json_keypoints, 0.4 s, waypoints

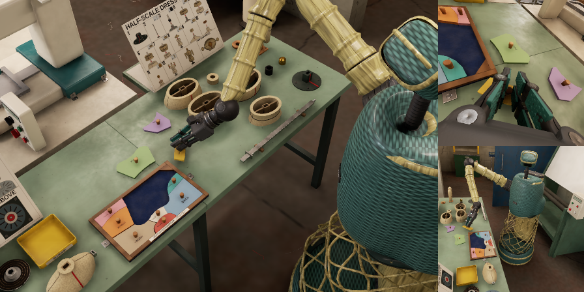R 758 -155 823, 74 24 -63, 29 -96 -2, 13. Camera 385 977 2176, 13 -64 -76, -99 -17 -2
{"arm": {"points": [669.6, -184.0, 898.8, 753.4, -139.6, 823.5, 763.2, -171.4, 822.9]}}

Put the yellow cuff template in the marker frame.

{"arm": {"points": [722.0, -33.3, 931.5, 815.1, -33.2, 855.1, 812.5, -54.2, 854.8]}}
